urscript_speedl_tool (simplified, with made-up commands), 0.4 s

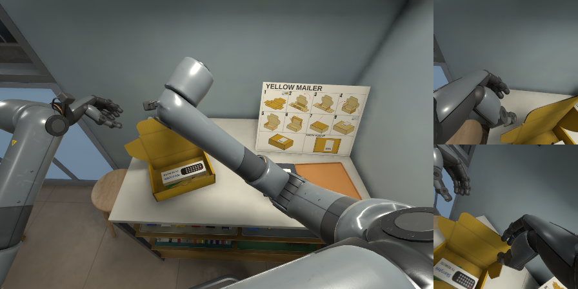R -108 383 440, -4 99 11, -33 -12 94, 26, tips 17 27 123, 26 69 124, 6 70 124, -15 73 121. L -314 404 447, 59 77 24, 34 3 -94, 44, tips 17 -17 124, 26 -77 125, 6 -77 125, -15 -77 121. Base. Head -17 50. Camera 693, 0 77 64, 100 0 0

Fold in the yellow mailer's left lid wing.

right: speedl(in_tool([0.142, 0.106, 0.012, 0.03, 0.00, 0.00]), a=5)
right: rq_move(165)
right: set_thumb([0.000, 0.000, 0.000])
right: set_index([0.000, 0.000, 0.000])
right: set_middle([0.000, 0.000, 0.000])
right: set_ring([0.000, 0.000, 0.000])
left: speedl(in_tool([-0.092, -0.069, 0.047, -0.07, 0.68, -0.02]), a=5)
left: rq_move(139)
left: set_thumb([0.000, 0.000, 0.000])
left: set_index([0.000, 0.000, 0.000])
left: set_middle([0.000, 0.000, 0.000])
left: set_ring([0.000, 0.000, 0.000])
set_base([0.000, 0.000, 0.000])
set_head([0.00, 0.00])
